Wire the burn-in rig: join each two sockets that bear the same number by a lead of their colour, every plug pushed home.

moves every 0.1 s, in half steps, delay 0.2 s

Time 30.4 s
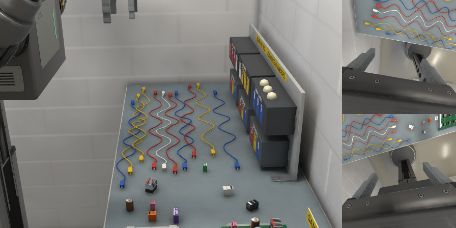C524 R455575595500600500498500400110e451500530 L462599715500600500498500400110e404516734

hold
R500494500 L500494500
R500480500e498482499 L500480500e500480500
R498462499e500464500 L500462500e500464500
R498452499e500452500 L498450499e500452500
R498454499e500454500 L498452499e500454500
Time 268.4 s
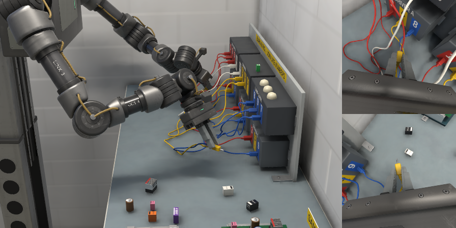C524 R528669577546580461435500424013e439637559 L533674716546573551563513424013e461629747

hold
hold
hold
hold
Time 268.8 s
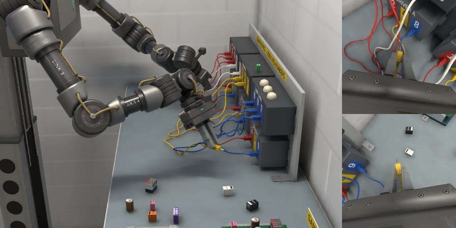C524 R530671577545581462435500424013e440637560 L535675716545574551564514424013e461629747

hold
hold
hold
hold
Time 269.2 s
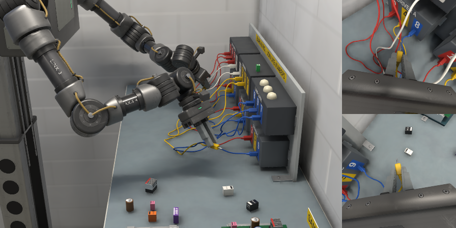C524 R529670578546580462436500424013e439637559 L534675717545573551564513424013e461629747

R492498517502490500500 L499484472496508498500
R490500535506480501500 L504472443490518497500
R487506550508472501500 L507462419485526496500
R488506554510468503500 L508460411483528496500
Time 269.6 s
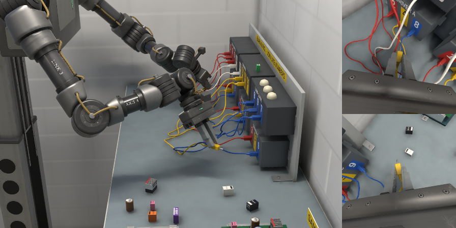C524 R528670580547581464439501421013e438639561 L535673713547574548561512422013e462629746

R486508556510466503500 L508458407483530496500
R490508557510466503500 L507460405483530496500
R506518558506466501500 L512464406483530496500
R527528559504468502500 L519470403484530498500
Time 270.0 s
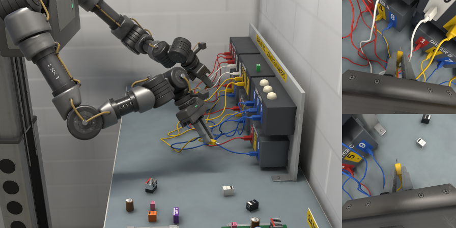C524 R526672590551584481458506410013e432645569 L536665695557577529544501410013e461632740

R549540559502468500500 L525476403484532498500
R563548557502468498500 L530480404486532498500
R569552557500468498500 L530482404486532500500
R567550557500470498500 L528482408486530500500
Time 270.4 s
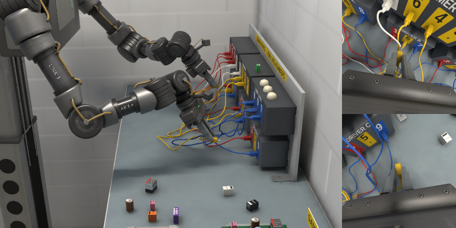C524 R532678602554584495479507402013e439642570 L540659676562578507524490404013e456638724

R558542550500476498500 L523482421486526500500
R547532539500480498500 L519486437490520501500
R527516523502488498500 L510492465494512501500
R509506509 L505496487
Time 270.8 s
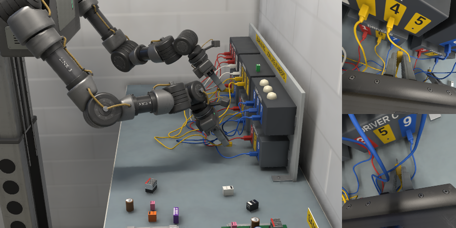C524 R545688613554584505498507400013e449635575 L546656659561578487505481402013e453639707

hold
hold
hold
hold
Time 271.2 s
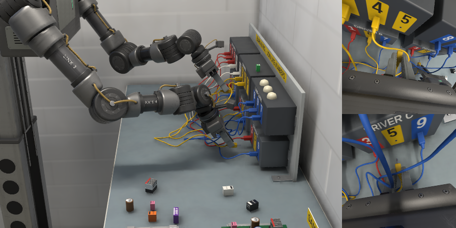C524 R547689615555583508502508400013e450635575 L547655656560578484501479402013e453639705

hold
R524500495498500500500 L525500507
R545498491498500502500 L550500513
R551498492 L554500512
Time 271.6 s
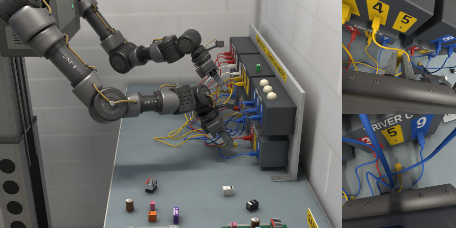C524 R548689615555583508502508400013e451634576 L547655656560578484502479402013e453638704

R540500494 L541502509
R528498499 L529500505
R520496498 L520498502
R516496500 L518496500
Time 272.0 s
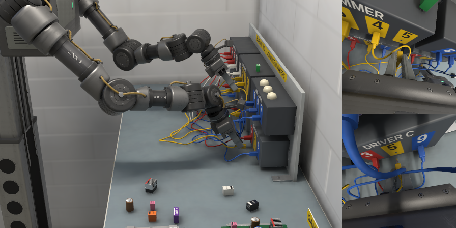C524 R557689613554584507502507400013e459628580 L557656658560578484502479402013e458634701

R518498500 L516498500
L514500500500500500500
hold
R506500499
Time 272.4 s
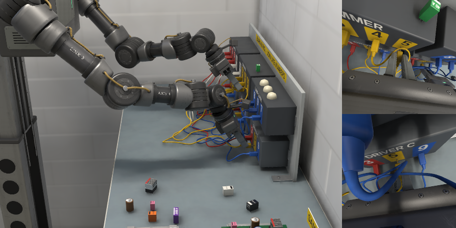C524 R560689613554584507502507400013e461625582 L560655658560578485502479402013e460632700

L504500498
hold
R514500500 L512500499
R530500501 L528500499
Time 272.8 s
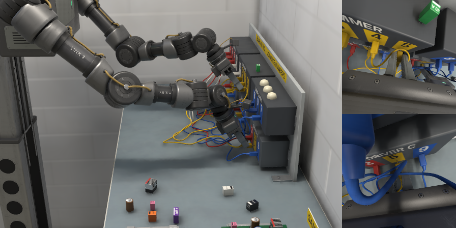C524 R560689613554584507502507400013e461625582 L560655658560579485502479402013e460631700

R540500500 L538500498
R538500500 L540500498
R538500500 L540500500
hold
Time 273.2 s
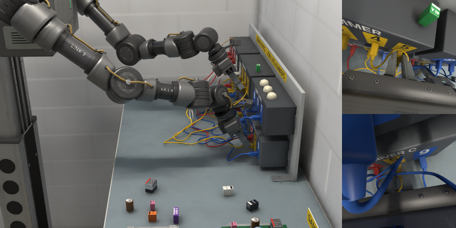C524 R561689613553584507502507400013e465621586 L561655658558580485502480402013e463628699

hold
hold
R536498500 L542500499
R542498499 L548500499
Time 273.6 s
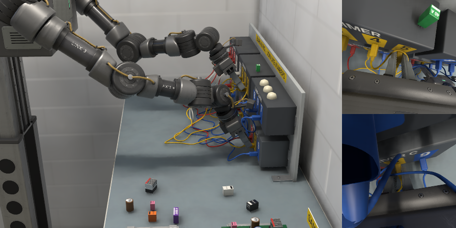C524 R562689613553584507502506400013e466620587 L562655658557580485502480402013e463628698

hold
hold
hold
hold
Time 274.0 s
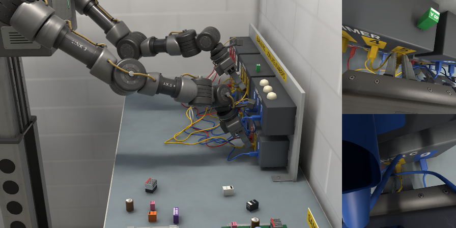C524 R562689613552585506502506400013e467618588 L563655658557580485502480402013e464627698

hold
hold
R522498500 L522502498
R508498499 L504502498
R500498500e483520474 L498504498
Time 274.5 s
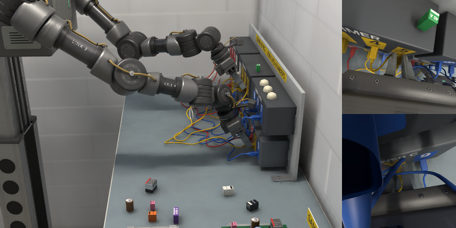C524 R563689613552585506502506400013e466620587 L563655658557580485502480402013e464628698

R498498500 L496502498
L496502498
hold
hold
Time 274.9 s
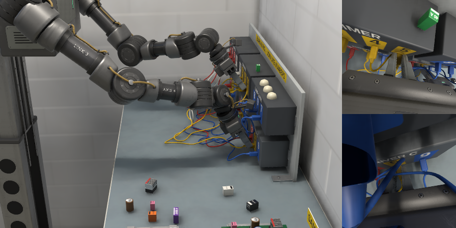C524 R563689613554584507502507400013e464623583 L563655658561578485502479402013e462630700

R502498500 L498502498
R502498500 L500502498500500502524
R502498500 L500502498
R502498500
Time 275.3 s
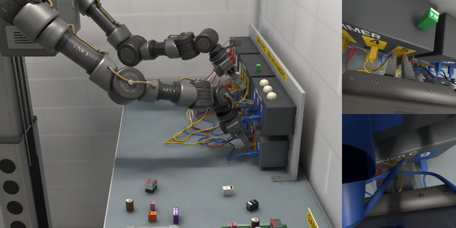C524 R563689613554584507502507400013e464622584 L563655658561578485502479402013e462630700

L500502498
hold
hold
hold
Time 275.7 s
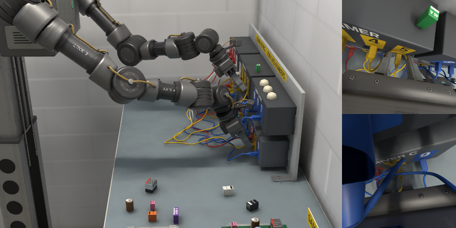C524 R563689613554584507502507400013e464622584 L563656658560578485502479402036e462630699

hold
hold
R502498500
hold
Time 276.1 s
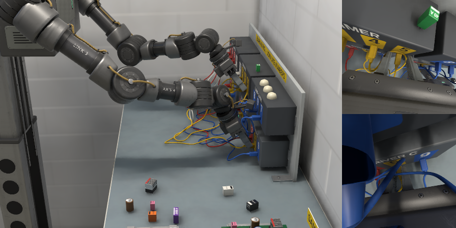C524 R563689613554584507502507400013e464622584 L563655658560578485502479402036e462630699

hold
R520498500
R534498500
R536498500
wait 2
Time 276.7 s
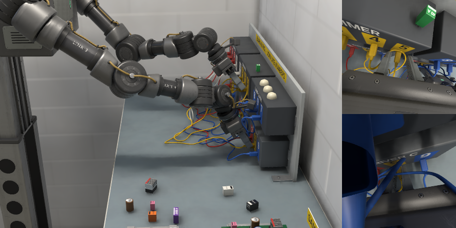C524 R563689613552585507502507400013e467618588 L561654658561578485502479402037e461630699

R534498500 L512510501
hold
hold
R530496499 L510508499
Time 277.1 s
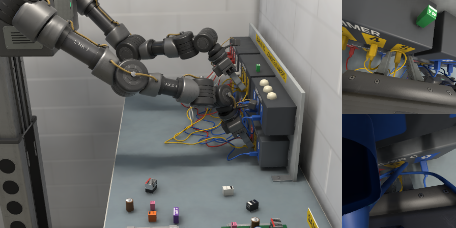C524 R564690613553585507502507400013e467618588 L562655658560578485502479402037e462630700

hold
L510506499
R526496501
R514496500
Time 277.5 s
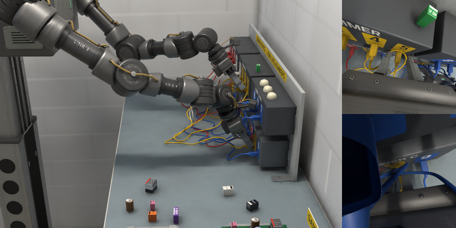C524 R564690613553585507502507400013e467618588 L562655658560578485502479402037e462630699

R504498500502502496524
R502498500
hold
hold
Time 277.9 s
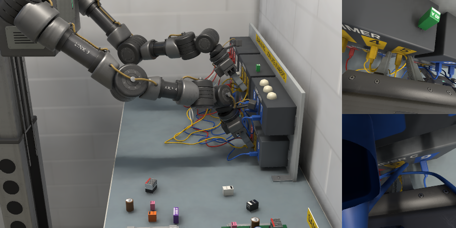C524 R564689614554584507502507400024e465621585 L563656658560579485502479402037e462630700

hold
hold
hold
hold
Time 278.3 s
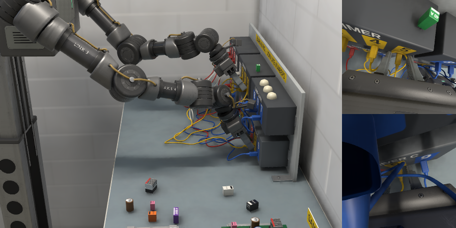C524 R564689614555583507501507400037e465621585 L563655658560578485502479402037e462630700

R498498500
hold
hold
hold
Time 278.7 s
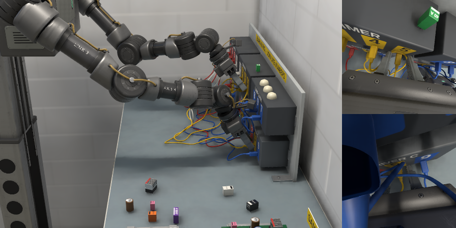C524 R564689614555583507501507400037e465621585 L563655658560578485502479402037e462630700

hold
L494500499500502502500
L490500499
L490502497498502504500
L492502499
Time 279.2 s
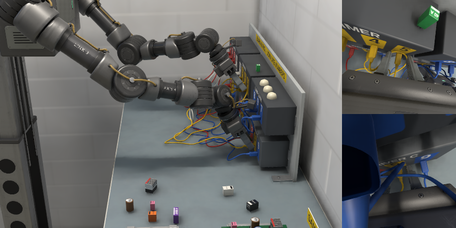C524 R564689614555584507501507400037e465621585 L562655658559579484501479402036e461630699

hold
L496500500
hold
L500500500500500502463
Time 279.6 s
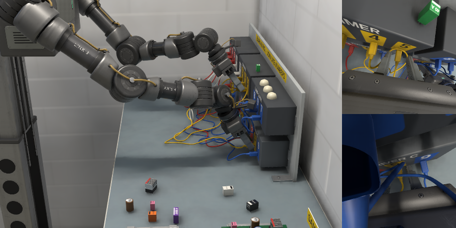C524 R564689613555584507501507400037e465621585 L561656658558580483501479402037e461631699

L500500500
hold
hold
hold
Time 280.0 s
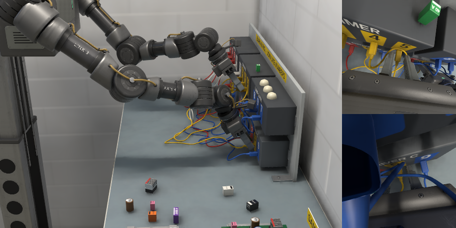C524 R564689614555584507501507400037e465621585 L561656658557580484502479402014e461630699

hold
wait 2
L494498499
L488498497
L479498496
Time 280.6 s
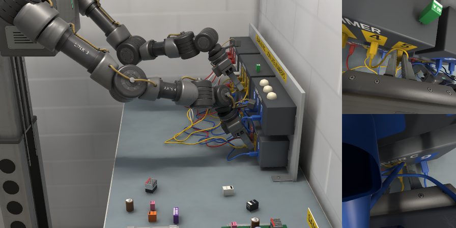C524 R564689614555583507501507400037e465621585 L561656658557580484502479402013e461630699

L468498498
L457498497
L455498497
L452498499501502510500
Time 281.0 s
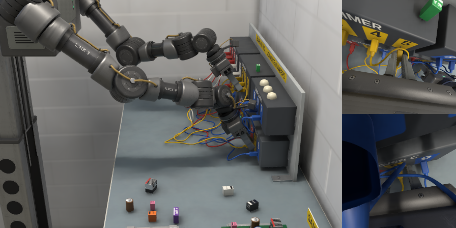C524 R564689613555583507501507400037e465622585 L557656658558580484502479402013e458634700

L444498500500504520500
L437492499499506526500
L436488499499506528500
L441488498501506526500
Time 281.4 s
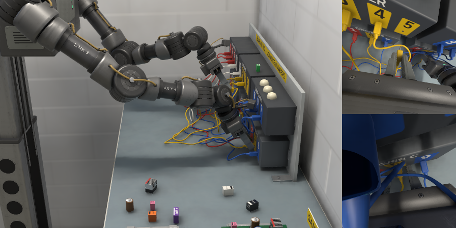C524 R564689614555583507501507400037e465621585 L546655657551585482501479402013e453637699

L456490499500504520500
L474496501502502514500
hold
L498500500500500502500
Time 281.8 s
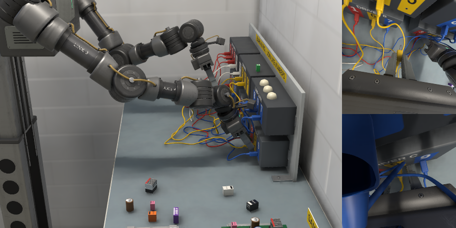C524 R564689613555583507501507400037e465621585 L536653657536591481501479402013e452637696

hold
hold
R490484499
R478466498 L502500500
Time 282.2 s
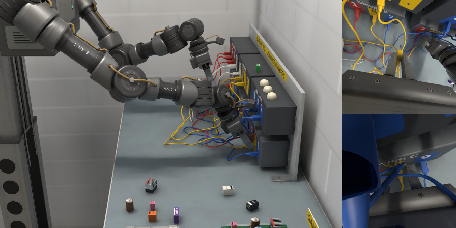C524 R564689613555583507501507400037e465621585 L535653657534592481502479402013e452636695

R456452499 L504500500504498496500
R434448503498500500500 L506498497507496493500
R412452508 L508500499513496489500
R399460511498502498500 L512500501517496486500
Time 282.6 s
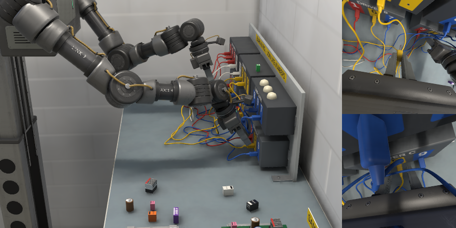C524 R558682613555584507501507400037e458628577 L536653657536592483502481402013e453636697

R391464514498502498500e428558482 L514504500518494484500
R391466512496502498500e427554498 L514502500516494484500
R396466506496502498500e425554516 L520504498515496486500
R403470497498502496500e419552527 L528504495513500487500
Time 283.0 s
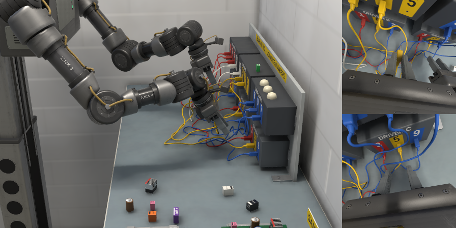C524 R538674616556583505501505400037e443639574 L538653657545589495505492400013e458635705

R428480482498502496500 L535508492507504491500
R452492469498500496500 L539510492500508496500
R477498476498500496500 L527508493
L514504496
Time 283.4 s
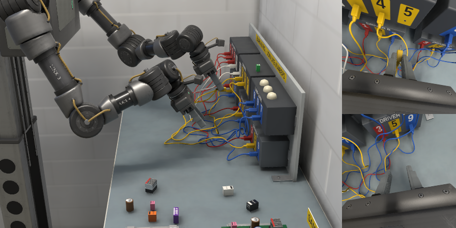C524 R521668614558581502499503400037e430648577 L544655656552585501504499400013e462631705

hold
hold
R498500502
hold
